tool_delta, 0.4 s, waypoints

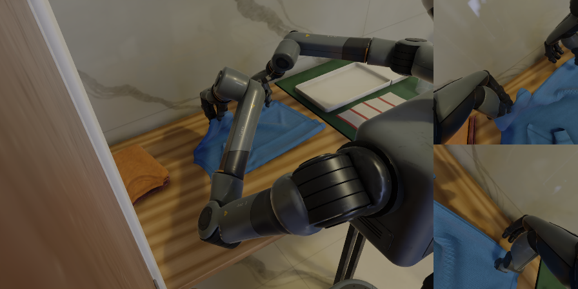R 90 721 1035, 4 100 -4, -69 6 73, 49, tips 17 14 124, 27 80 125, 6 79 125, -16 80 121. L -56 645 869, -4 99 10, 51 11 -85, 0, tips 13 -37 124, 23 -46 123, 6 -51 126, -13 -47 121. Base. Camera 766, -6 66 75, 100 10 0

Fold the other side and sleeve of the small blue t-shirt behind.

R501501517500500500499t500500500i500501500m500500500r500500500 L500500500t508466484i498517492m500513493r500500500 B500500500
